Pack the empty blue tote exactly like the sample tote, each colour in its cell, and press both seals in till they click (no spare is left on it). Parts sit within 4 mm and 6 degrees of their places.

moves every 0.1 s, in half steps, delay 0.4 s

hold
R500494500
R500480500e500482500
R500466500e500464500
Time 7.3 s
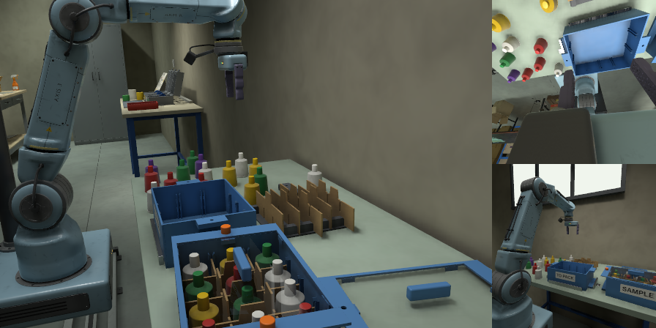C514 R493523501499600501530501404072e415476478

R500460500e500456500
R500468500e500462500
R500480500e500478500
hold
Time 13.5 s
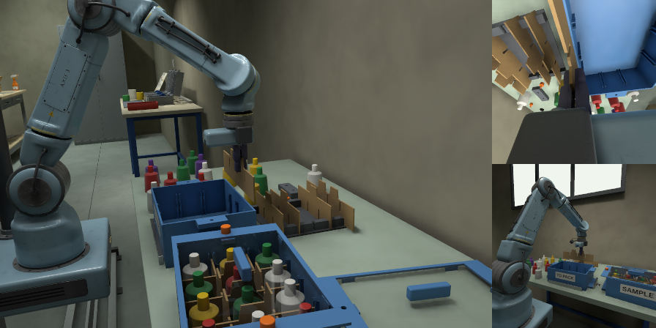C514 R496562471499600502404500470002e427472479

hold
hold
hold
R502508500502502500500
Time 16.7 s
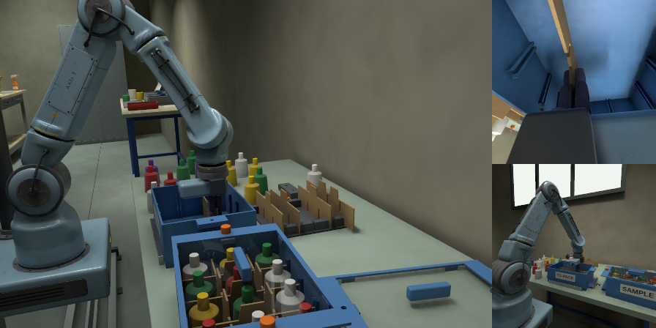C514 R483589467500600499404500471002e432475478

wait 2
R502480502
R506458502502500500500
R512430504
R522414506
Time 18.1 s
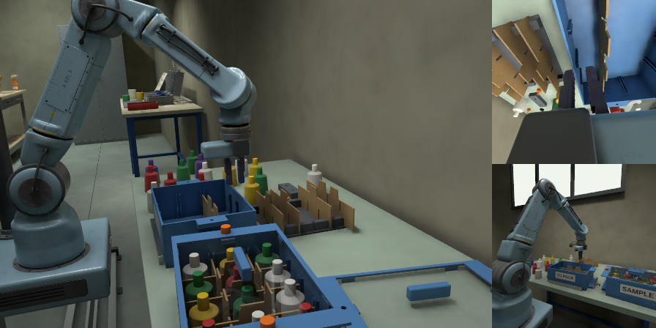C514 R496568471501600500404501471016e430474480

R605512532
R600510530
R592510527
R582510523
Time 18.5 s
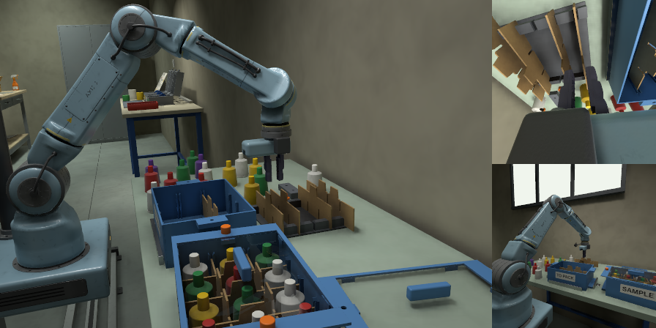C514 R522570479500600500404500471016e447486484

R572508521
R558506517
R540504511
hold
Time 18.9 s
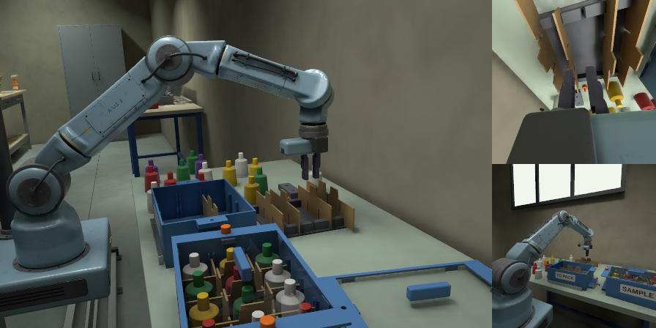C514 R543572486500600500404500470016e464503487

R506502502
R500500500500500500500
hold
R500500500
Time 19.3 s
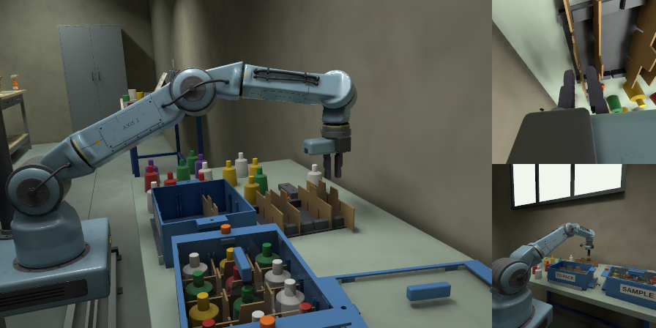C514 R556573490500600500404500470016e474519486

R498504500
R496518500
R494532500
R496542500
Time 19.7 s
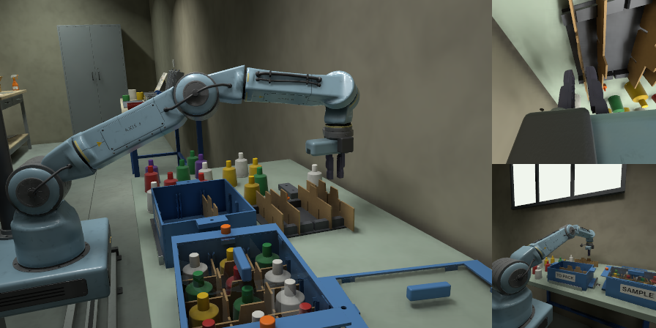C514 R556573490500600500405500470016e475521486

R498546500
R500546498
R498540498
R494526498
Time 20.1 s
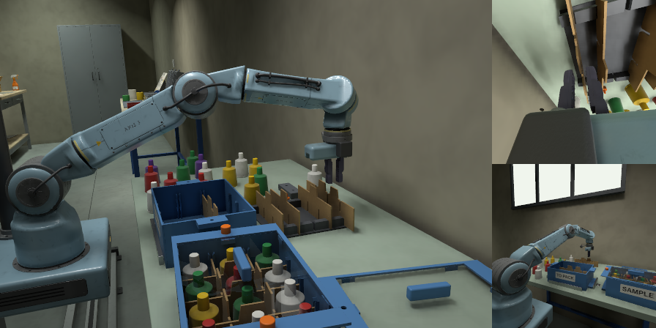C514 R556577490500600500405500470016e474520487

R492512498
R494504498
hold
hold
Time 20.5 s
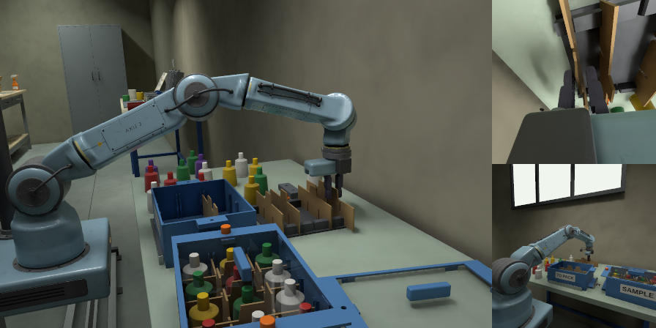C514 R555587489500600500404500470016e475521487

R500500500500500500484
hold
hold
hold
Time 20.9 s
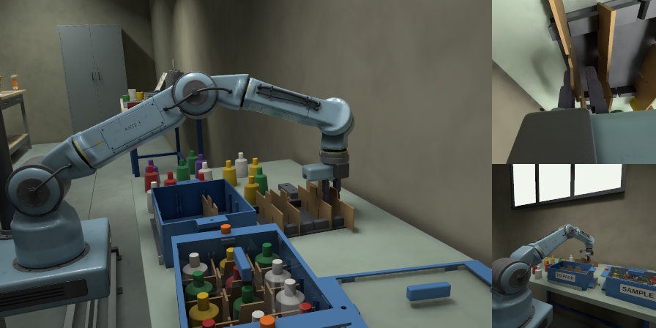C514 R554589489500600500404500470016e474520488

hold
hold
hold
hold
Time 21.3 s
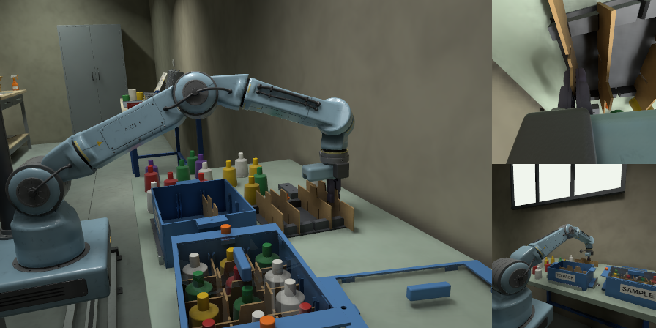C514 R554589489500600500404500470003e474520488

R500478500
R500454500
R494428498
R484414494
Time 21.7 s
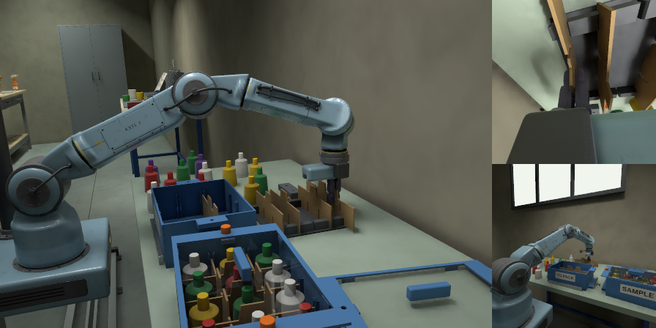C514 R554589489500600500404500470002e474520488

R464410489
R444424483
R428448477
R416472475
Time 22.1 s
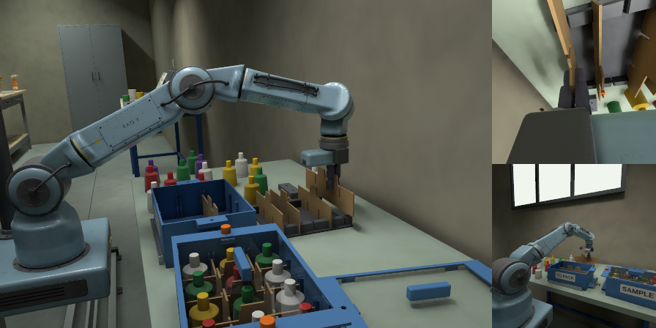C514 R553577489500600500404500470002e473517487

R410488473502500502500
R404490472
R402492470
R400492470
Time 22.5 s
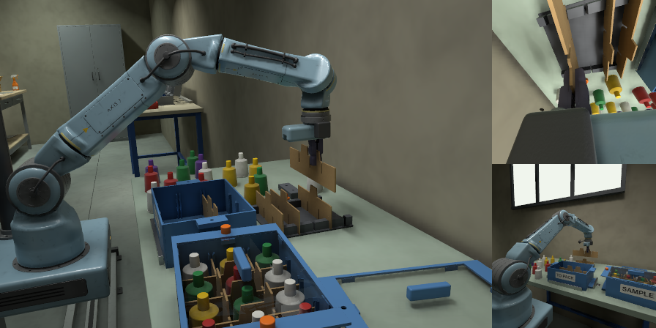C514 R540563485500600500405501470002e462500486

R401494470502500502500
R402494470
R402494470
R402494470
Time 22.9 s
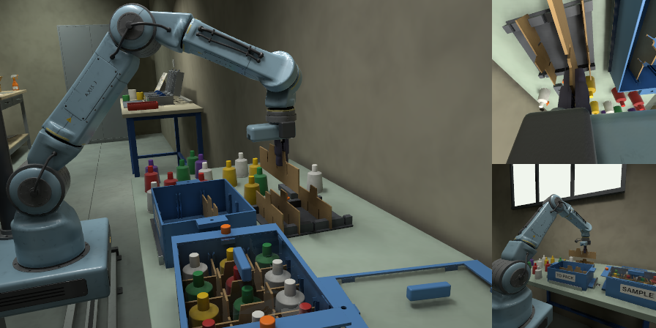C514 R519561478500600501405501470002e445484484

R402496470502500502500
R402498470
R404502470
R408508471
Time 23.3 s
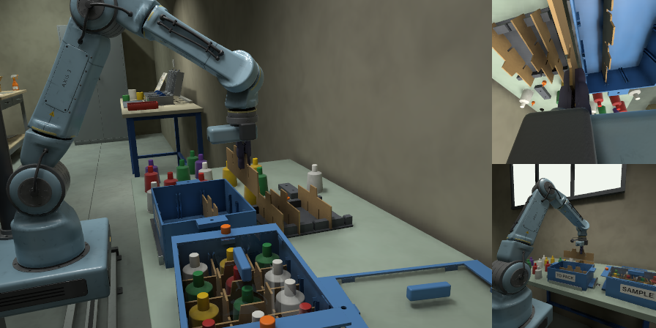C514 R500560473500600502405501470002e428473479

R430514477
R456518485
R480514494502500502500
R492504498
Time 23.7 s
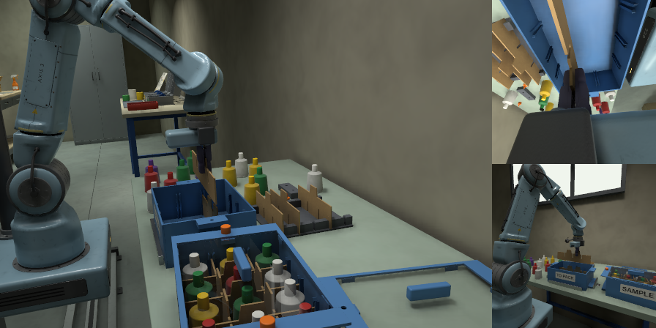C514 R476560465500600504405501470002e410466474

R500500500500500500500
hold
hold
R500506500
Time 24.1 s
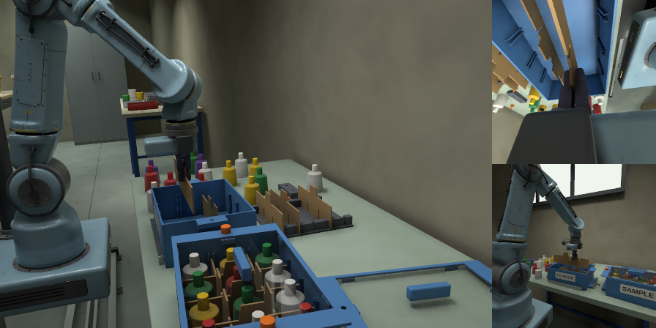C514 R468563462499600504404500470002e403464472

R500514500
R502518500
R502516500
R502510498
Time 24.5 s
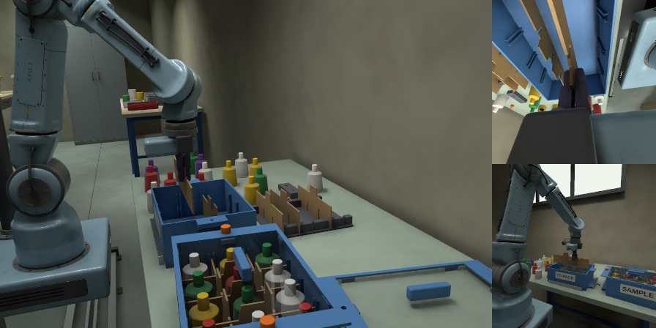C514 R468563463499600504404500470002e403464472

R500506496
R500506496498500498500
R500508500494500498500
R500512502494500498500
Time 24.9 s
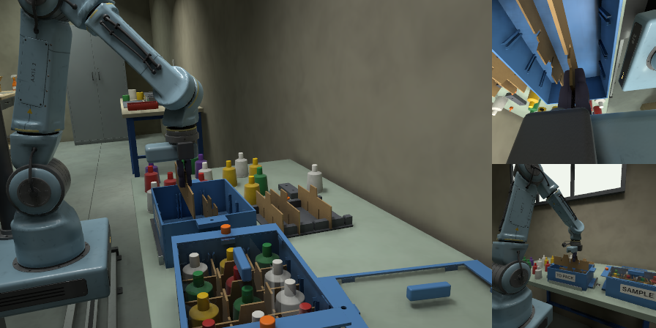C514 R468566462499600504404500470002e405465472

R500518502
R500526502
R500532502
R500538502
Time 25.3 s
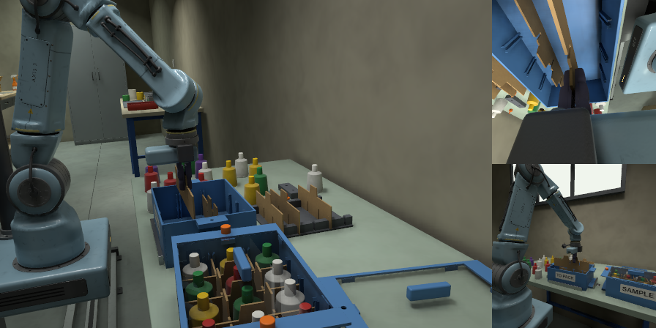C514 R468568462500600501404500470002e406465472

R500542500
R500542500
R500540500
R498540500
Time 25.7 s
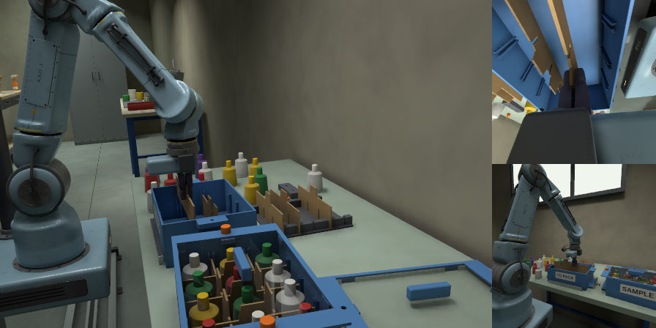C514 R468573462500600501404500470002e410466473

R500538500
R500528500
R500518500
R500510500
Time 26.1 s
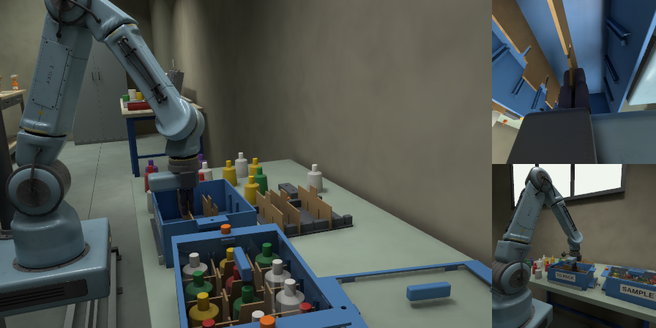C514 R468582462500600501404500470002e417468475

R500504500
hold
hold
R500500500500500500500
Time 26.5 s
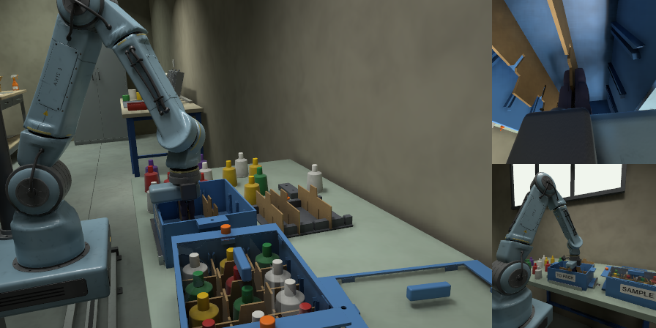C514 R468589462500600500404501471002e423470475

hold
hold
hold
R500500500500500500510
R500500500500500500506
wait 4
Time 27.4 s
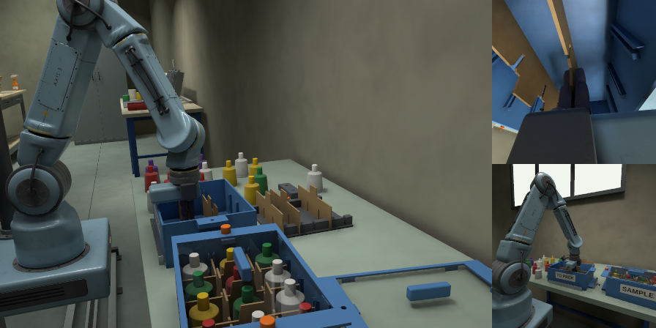C514 R468589462500600500404501471002e423470475

R502482500
R506460502
R510430504
R518416510
R544436521
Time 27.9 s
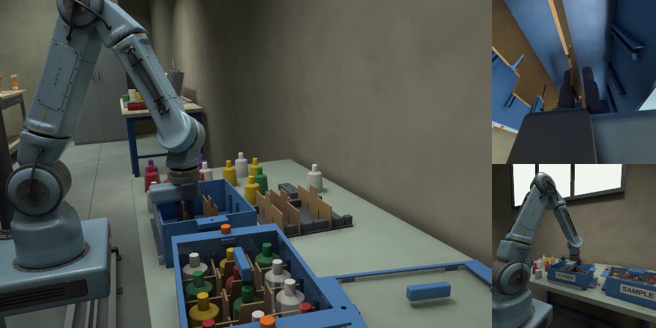C514 R468588462500600500404500471012e423470475

R575468537500500500504
R593492545
R595502546
R597506546500500500500
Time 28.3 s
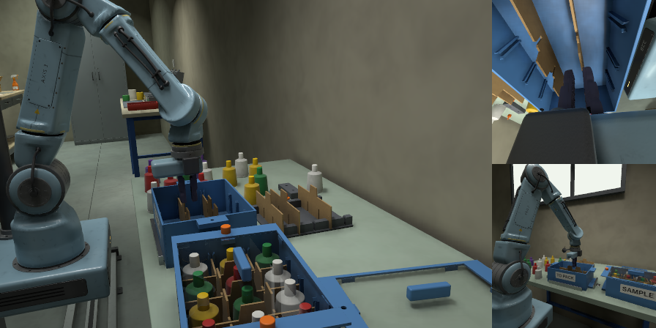C514 R471573464501600501404501471012e413467475

R599508546
R595506546
R589506543500500500500
R571506535
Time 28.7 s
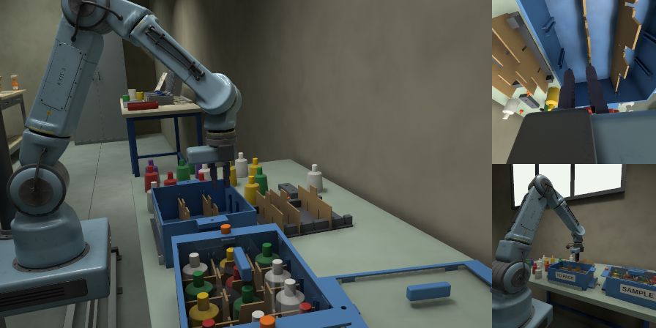C514 R491571473500600500404500471016e423471480

R548506523
R522502510
hold
R500498500
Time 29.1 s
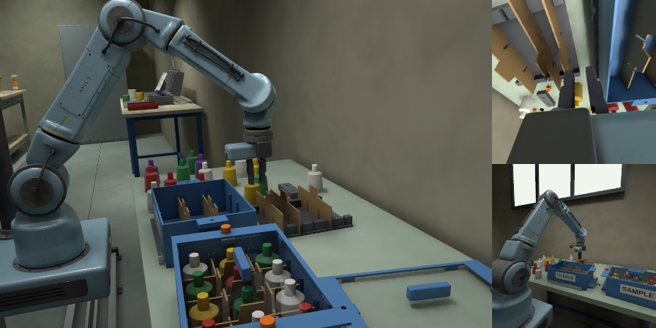C514 R509572482500600500404500470016e439480486

hold
R500504500
R500522500
R500542500
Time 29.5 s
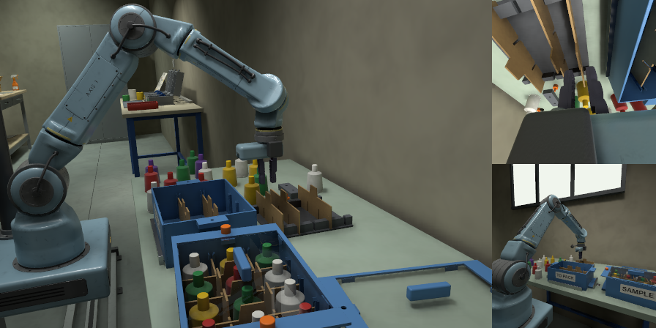C514 R515573485500600500404500470016e443483488

R500556502
R498558500
R494544500
R490530498
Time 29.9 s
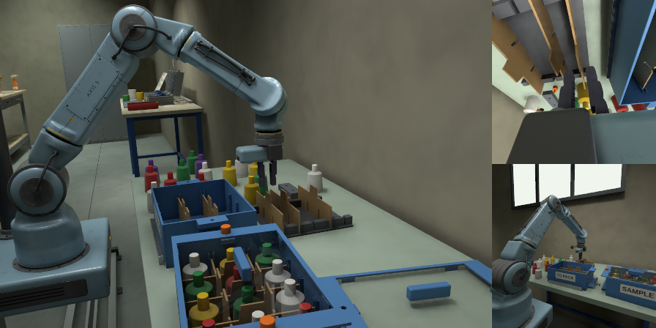C514 R515576485500600500404500470016e444484488

R494514498
hold
hold
R500498500500500500484
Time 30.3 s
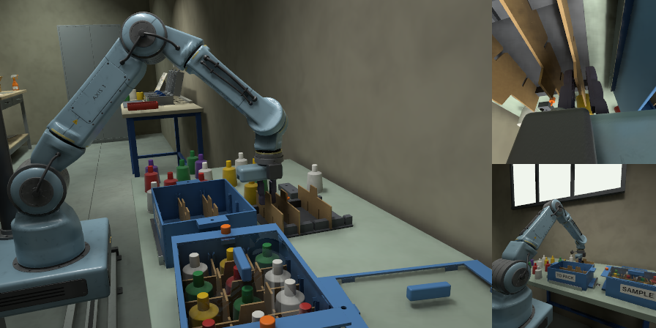C514 R514587485500600500404500471016e448487489

hold
hold
hold
hold
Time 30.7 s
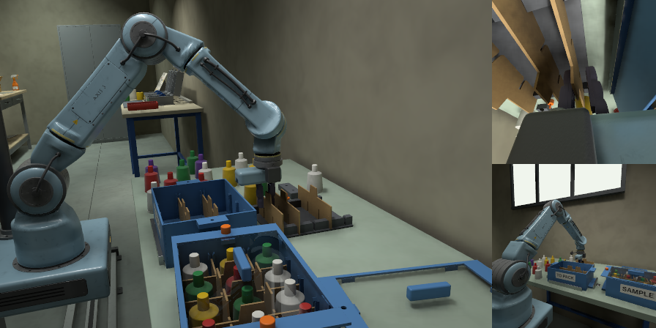C514 R514588485500600500404500471016e449488489

hold
hold
hold
R500478502
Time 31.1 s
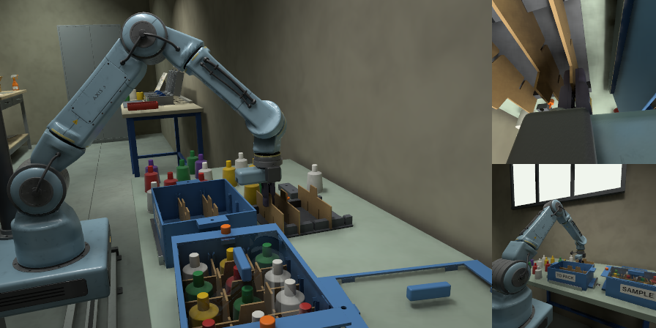C514 R514588485500600500404500471003e449488489

R498450502
R492420500500492498500
R484404500500484500500
R474412500500474502500
R464432501500464502500
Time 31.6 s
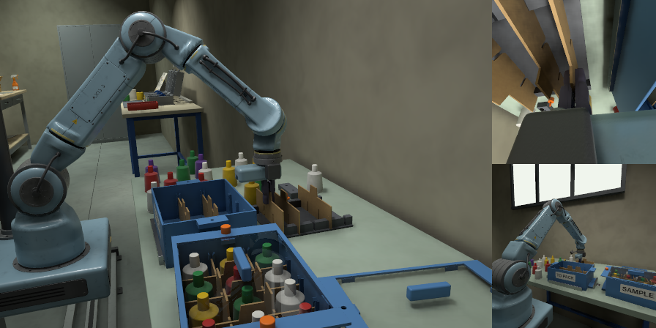C514 R514585485500600500404500470002e448487489

R452454501500452502500
R442468503500442502500
R436484505500436502500
R432494505502434504500
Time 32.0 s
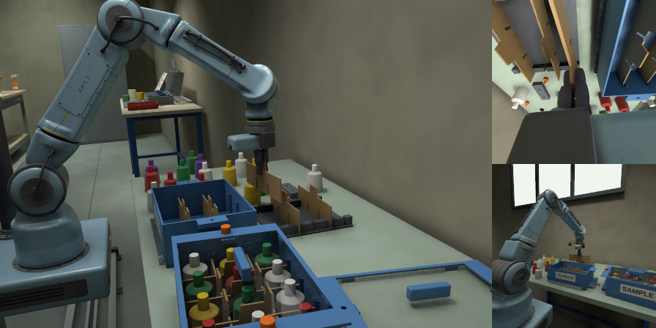C514 R509566485500600500410500456002e438479486

R428498503502432504500
R430500503500430502500
R430502503500430502500
R432502503500432502500
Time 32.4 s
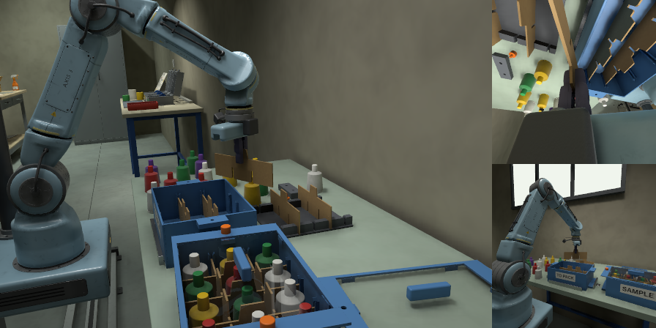C514 R496560486499600501438500421002e426472482

R434504503502436502500
R438506503502440502500
R454510503500454502500
R470512502500470502500
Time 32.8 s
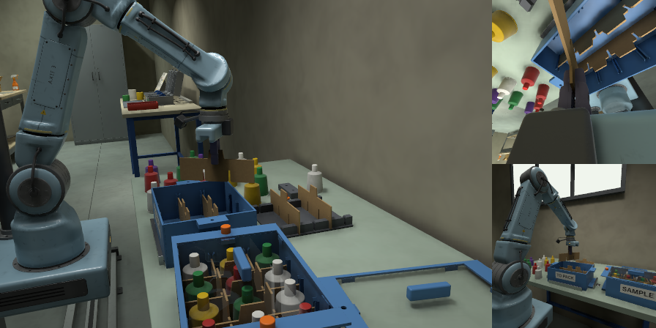C514 R483560487497600500480500402002e414467477

R488508500500486502500
R496502498500496500500
R500500500
hold
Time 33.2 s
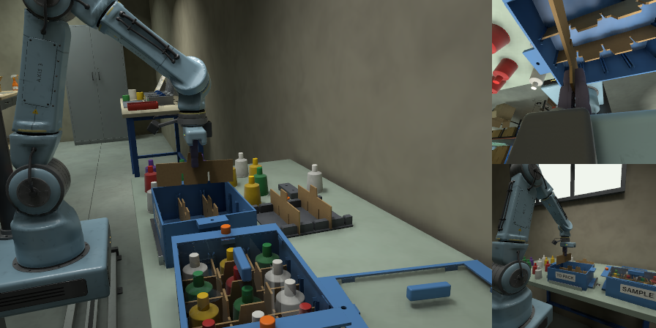C514 R469562487496600500525501403002e405465475

hold
R500508500
R498514500
R500516500
R502512500
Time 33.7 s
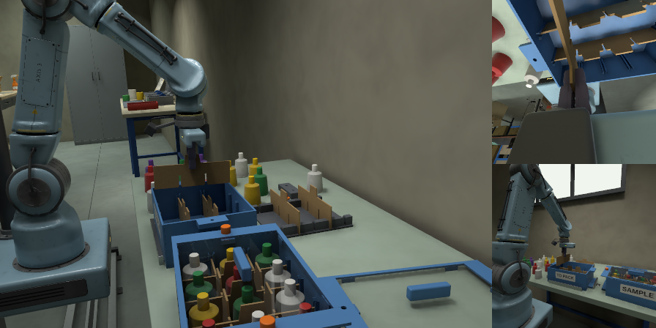C514 R468563487496600500529501404002e404465475

R502508502
R502506502500500498500
R500506500500498496500
R500508500502498494500
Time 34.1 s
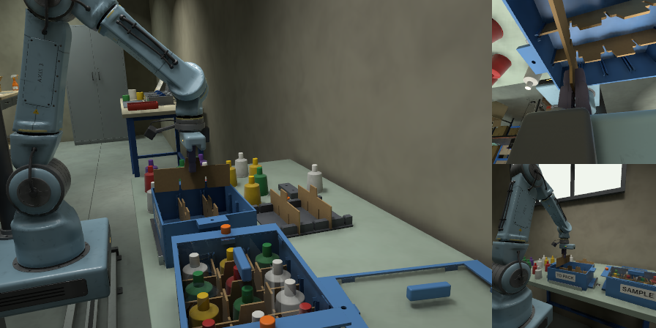C514 R468565487496600500529501404002e406465475

R498512500502500494500
R498518500
R498526500
R500534500
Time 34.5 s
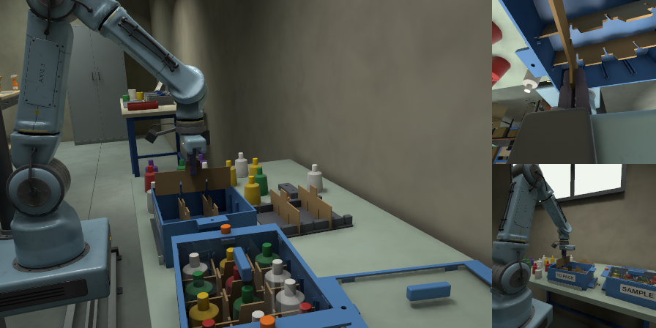C514 R468567487497600500530500404002e406465476

R500540500
R500542500
R498542500
R500542500
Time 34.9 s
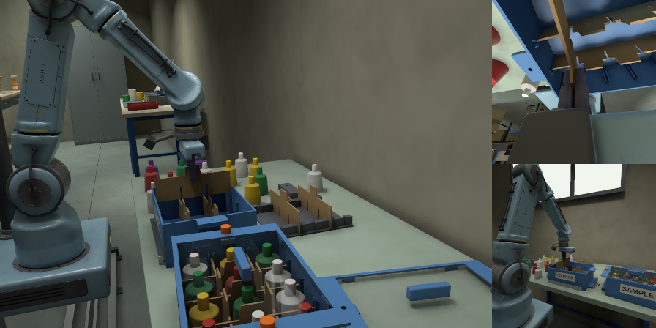C514 R468571487500600500530500404002e408465476

R500540500
R500536500
R500526500
R500518500
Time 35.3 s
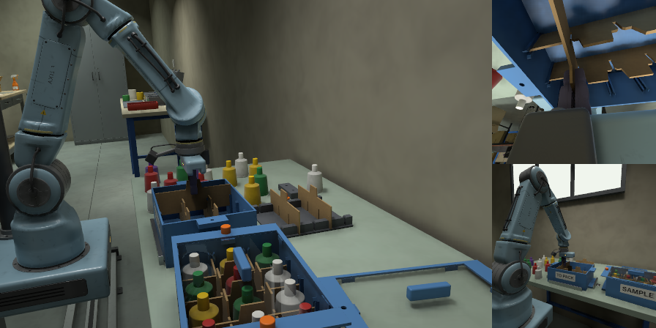C514 R468580487500600500529500404002e415467477

hold
hold
R500504500
hold
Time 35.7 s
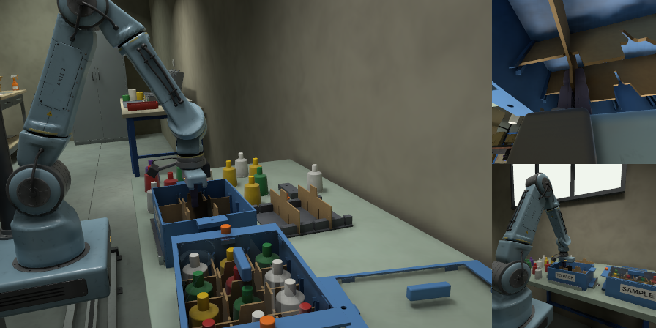C514 R468587487500600500529500404002e421470479

R500500500
hold
hold
hold
R500500500500500500510
R500500500500500500506
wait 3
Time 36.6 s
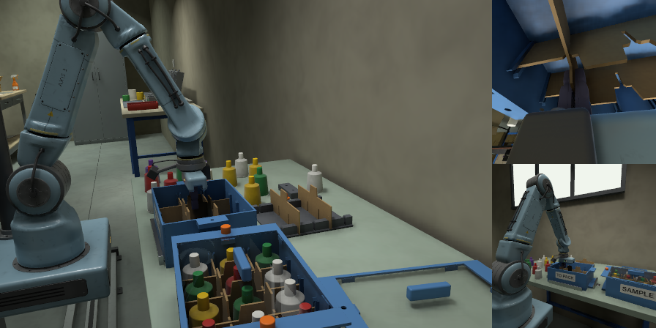C514 R468588487500600500529500404002e422470479

hold
hold
hold
hold
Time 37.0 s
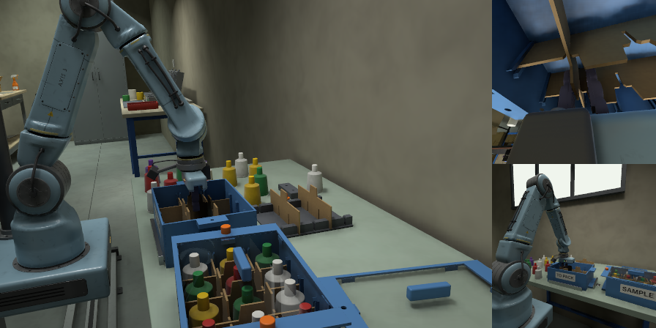C514 R468588487500600500529500404016e422470479

R500480502
R500456504
R502426504500504498500
R512410502500510500500
R530426500500524500500
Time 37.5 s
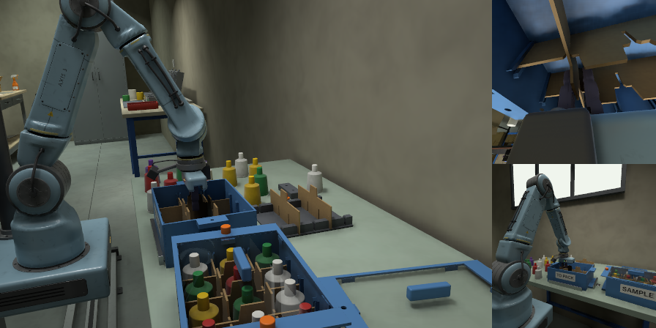C514 R468588487500600500529500404012e422470479

R552454499500540500504
R572484501500556502500
R582500501502564500500
R588510501500568500500
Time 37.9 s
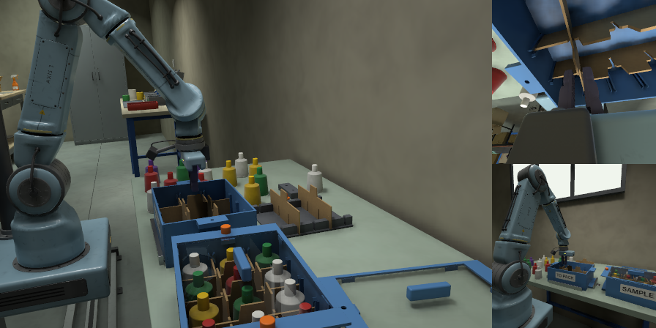C514 R468576488501600500527500404012e410466477

R586510501500570500500
R588512501500568500500
R586510501500568498500
R586508501500568498500
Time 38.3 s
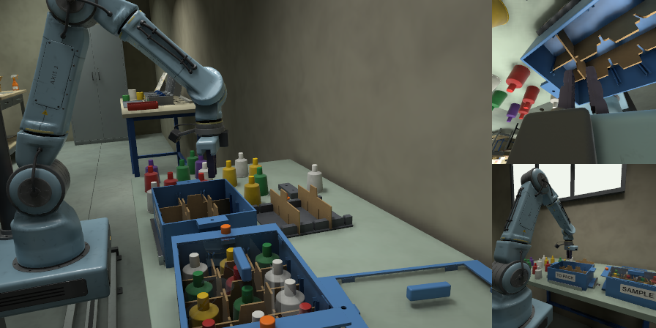C514 R483568488500600500488501401016e417468479

R584508501500566500500
R582510501500564500500
R576510501500560498500
R558506501502546498500
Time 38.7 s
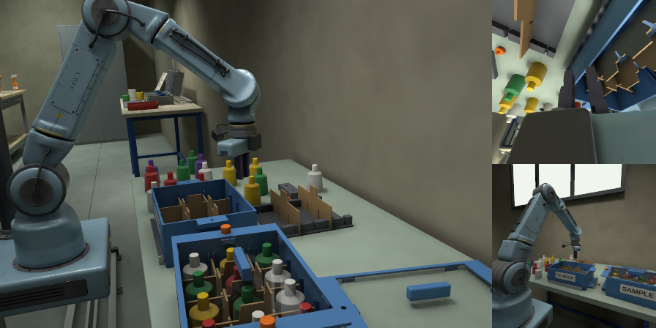C514 R500570488500600500445500416016e433476484

R536504499502528500500
R518502498500514500500
hold
hold
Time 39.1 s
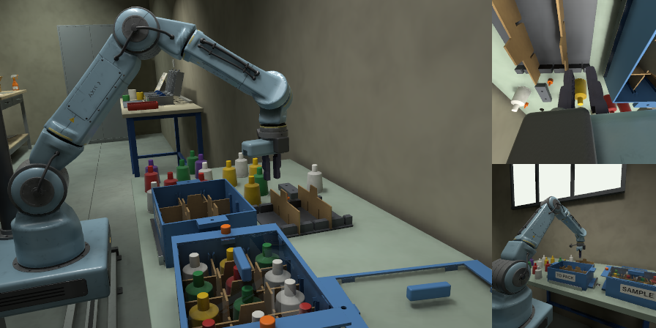C514 R520572489500600500409500458016e446486490

hold
R500514500
R500530500
R500542500
